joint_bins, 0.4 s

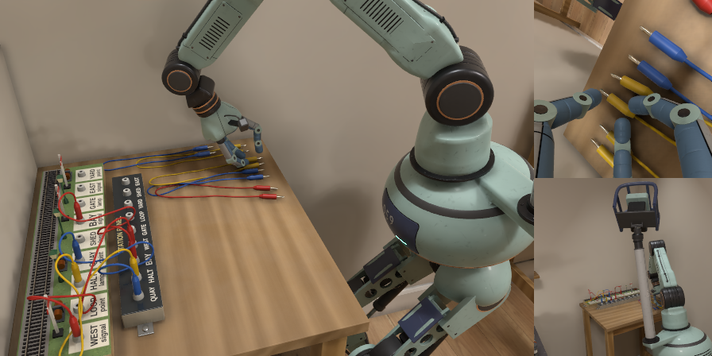R joints 25 34 98 -8 66 -19, 319 -218 17, -50 2 -87, 87 -3 -50, 28, tips 0 -34 147, 14 7 145, -14 7 145. Torso joints 193. Base. Camera 557 744 612, -24 -80 -55, -96 29 0

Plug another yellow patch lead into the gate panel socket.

140 98 170 148 67 104 50 128 128 128 128 128 128 128 129 129 128 128 128 128
